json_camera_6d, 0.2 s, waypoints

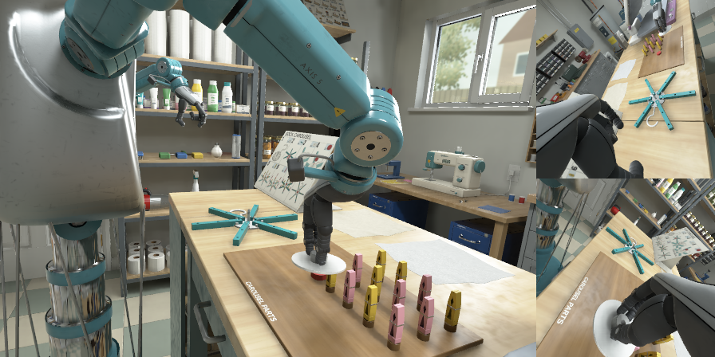R 77 114 494, -5 98 18, -14 -18 97, 19, tips 14 33 126, 21 67 128, 3 68 129. L -265 -179 1087, -5 98 19, -93 -12 36, 36, tips 15 -12 112, 15 -82 113, 6 -44 74. Base. Camera 316, 5 -98 -19
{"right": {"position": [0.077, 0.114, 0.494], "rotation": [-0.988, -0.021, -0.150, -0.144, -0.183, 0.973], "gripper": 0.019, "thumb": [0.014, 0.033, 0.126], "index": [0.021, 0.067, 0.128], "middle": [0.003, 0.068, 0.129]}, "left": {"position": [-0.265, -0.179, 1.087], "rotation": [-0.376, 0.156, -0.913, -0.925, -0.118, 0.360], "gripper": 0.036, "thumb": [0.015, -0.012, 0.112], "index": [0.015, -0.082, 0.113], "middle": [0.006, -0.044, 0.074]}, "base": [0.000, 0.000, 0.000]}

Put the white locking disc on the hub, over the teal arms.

{"right": {"position": [0.047, 0.092, 0.602], "rotation": [-0.988, -0.021, -0.150, -0.143, -0.189, 0.971], "gripper": 0.005, "thumb": [0.014, 0.047, 0.122], "index": [0.020, 0.061, 0.126], "middle": [0.004, 0.060, 0.127]}, "left": {"position": [-0.265, -0.179, 1.086], "rotation": [-0.372, 0.155, -0.915, -0.927, -0.112, 0.357], "gripper": 0.036, "thumb": [0.014, -0.011, 0.112], "index": [0.015, -0.082, 0.113], "middle": [0.006, -0.044, 0.075]}, "base": [0.000, 0.000, 0.000]}
